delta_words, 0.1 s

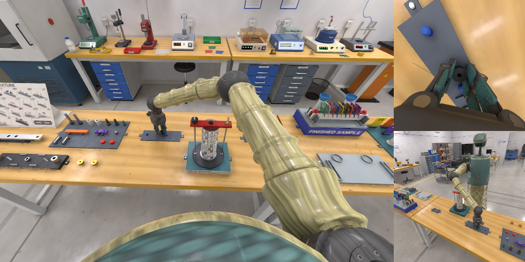R -239 756 720, -1 100 0, 73 1 69, 26. Base. Head -15 46. Camera 785, 0 72 69, 100 0 0

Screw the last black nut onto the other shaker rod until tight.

R up 3 close 11 B500500500
